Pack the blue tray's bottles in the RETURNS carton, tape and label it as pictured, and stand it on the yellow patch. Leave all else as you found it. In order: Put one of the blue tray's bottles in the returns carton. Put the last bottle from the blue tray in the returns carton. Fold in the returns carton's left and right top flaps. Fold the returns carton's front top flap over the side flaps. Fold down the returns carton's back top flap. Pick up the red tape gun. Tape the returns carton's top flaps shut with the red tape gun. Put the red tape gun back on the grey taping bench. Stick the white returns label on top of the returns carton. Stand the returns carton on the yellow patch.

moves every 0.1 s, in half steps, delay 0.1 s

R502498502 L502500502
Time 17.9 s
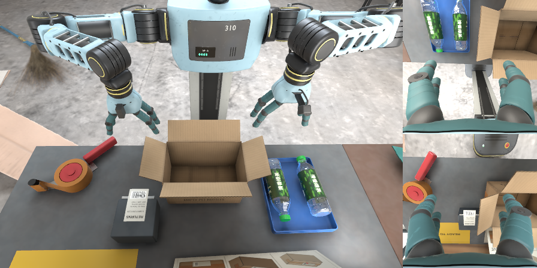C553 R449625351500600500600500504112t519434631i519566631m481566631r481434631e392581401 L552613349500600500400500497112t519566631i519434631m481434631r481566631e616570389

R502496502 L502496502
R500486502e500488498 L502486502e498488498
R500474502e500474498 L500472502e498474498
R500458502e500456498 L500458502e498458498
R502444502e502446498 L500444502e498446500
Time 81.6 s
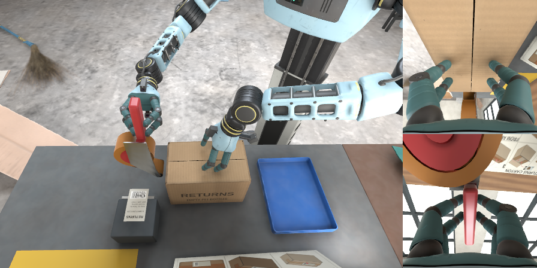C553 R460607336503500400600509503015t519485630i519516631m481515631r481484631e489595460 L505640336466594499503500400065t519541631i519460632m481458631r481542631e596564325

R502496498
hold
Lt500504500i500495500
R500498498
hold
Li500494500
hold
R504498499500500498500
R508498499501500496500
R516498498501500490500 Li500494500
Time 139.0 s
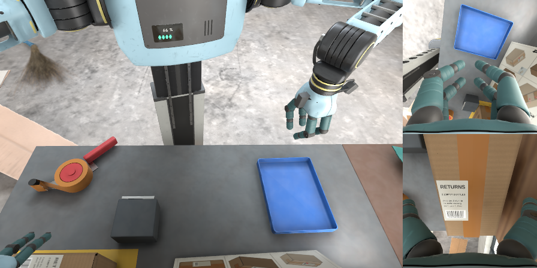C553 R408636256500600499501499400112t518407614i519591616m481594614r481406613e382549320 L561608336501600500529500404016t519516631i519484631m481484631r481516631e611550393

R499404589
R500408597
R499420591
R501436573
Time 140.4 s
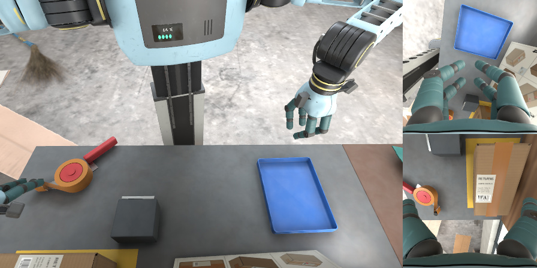C553 R408614276500600500501500400112t518407614i519591616m481594614r481406613e367547341 L560608336501600500529500404016t519516631i519484631m481484631r481516631e611550393

hold
hold
R500498502
hold
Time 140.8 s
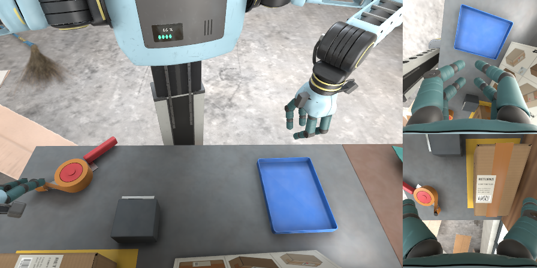C553 R408614277500600500501500400112t518407614i519591616m481594614r481406613e367547341 L560608336501600500529500404016t519516631i519484631m481484631r481516631e611550393

hold
hold
hold
hold
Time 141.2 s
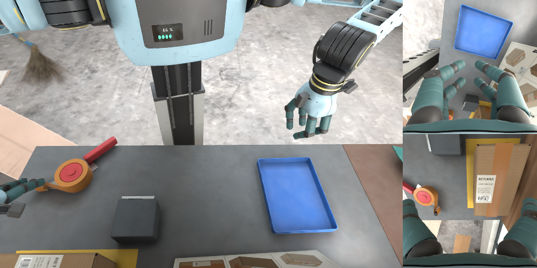C553 R408614277500600500501500400112t518407614i519591616m481594614r481406613e367547341 L560608336501600500529500404016t519516631i519484631m481484631r481516631e611550393

hold
hold
hold
hold
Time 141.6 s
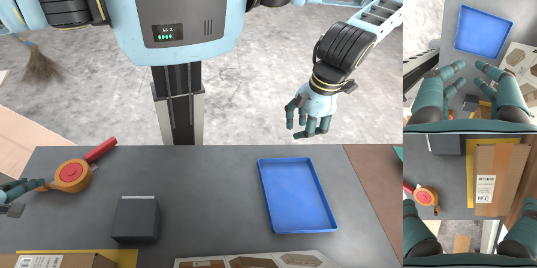C553 R408614277500600500501500400112t518407614i519591616m481594614r481406613e367547341 L560608336501600500529500404016t519516631i519484631m481484631r481516631e611550393

done
